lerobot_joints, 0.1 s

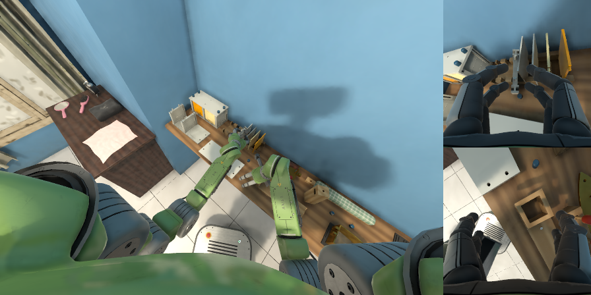R joints -11 -51 75 76 152 105 -141, 411 -110 940, 22 13 -97, 50 -87 0, 126, tips 18 -74 147, 18 74 147, -18 74 147, -18 -74 147. L joints -26 -4 25 78 -5 -52 98, 640 -7 971, 83 -15 -54, -40 -83 -39, 29, tips 18 23 147, 18 -23 147, -18 -23 147, -18 22 147. Torso joints 819. Base. Camera 101 11 1653, 54 9 -84, 17 -99 0
{"right_j1.pos": -11.3, "right_j2.pos": -50.7, "right_j3.pos": 75.5, "right_j4.pos": 76.3, "right_j5.pos": 151.8, "right_j6.pos": 105.0, "right_j7.pos": -141.3, "right_grip.pos": 100, "right_thumb_x.pos": 18.4, "right_thumb_y.pos": -73.8, "right_thumb_z.pos": 146.7, "right_index_x.pos": 18.4, "right_index_y.pos": 73.7, "right_index_z.pos": 146.7, "right_middle_x.pos": -18.4, "right_middle_y.pos": 73.7, "right_middle_z.pos": 146.7, "right_ring_x.pos": -18.4, "right_ring_y.pos": -73.7, "right_ring_z.pos": 146.7, "left_j1.pos": -25.5, "left_j2.pos": -4.2, "left_j3.pos": 25.4, "left_j4.pos": 78.1, "left_j5.pos": -5.0, "left_j6.pos": -51.8, "left_j7.pos": 97.8, "left_grip.pos": 23, "left_thumb_x.pos": 18.3, "left_thumb_y.pos": 22.7, "left_thumb_z.pos": 146.7, "left_index_x.pos": 18.4, "left_index_y.pos": -22.6, "left_index_z.pos": 146.6, "left_middle_x.pos": -18.4, "left_middle_y.pos": -22.5, "left_middle_z.pos": 146.8, "left_ring_x.pos": -18.4, "left_ring_y.pos": 22.5, "left_ring_z.pos": 146.8, "t1.pos": 818.8, "forward.pos": 0.0, "left.pos": 0.0, "turn_left.pos": 0.0}

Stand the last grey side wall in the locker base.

{"right_j1.pos": -11.3, "right_j2.pos": -50.7, "right_j3.pos": 75.5, "right_j4.pos": 76.2, "right_j5.pos": 151.8, "right_j6.pos": 105.0, "right_j7.pos": -141.3, "right_grip.pos": 100, "right_thumb_x.pos": 18.4, "right_thumb_y.pos": -73.8, "right_thumb_z.pos": 146.7, "right_index_x.pos": 18.4, "right_index_y.pos": 73.6, "right_index_z.pos": 146.7, "right_middle_x.pos": -18.4, "right_middle_y.pos": 73.6, "right_middle_z.pos": 146.7, "right_ring_x.pos": -18.4, "right_ring_y.pos": -73.6, "right_ring_z.pos": 146.7, "left_j1.pos": -24.4, "left_j2.pos": -3.3, "left_j3.pos": 24.0, "left_j4.pos": 76.4, "left_j5.pos": -5.2, "left_j6.pos": -49.0, "left_j7.pos": 96.4, "left_grip.pos": 23, "left_thumb_x.pos": 18.3, "left_thumb_y.pos": 22.2, "left_thumb_z.pos": 146.6, "left_index_x.pos": 18.4, "left_index_y.pos": -22.6, "left_index_z.pos": 146.5, "left_middle_x.pos": -18.4, "left_middle_y.pos": -22.2, "left_middle_z.pos": 146.7, "left_ring_x.pos": -18.4, "left_ring_y.pos": 22.6, "left_ring_z.pos": 146.7, "t1.pos": 818.8, "forward.pos": 0.0, "left.pos": 0.0, "turn_left.pos": 0.0}
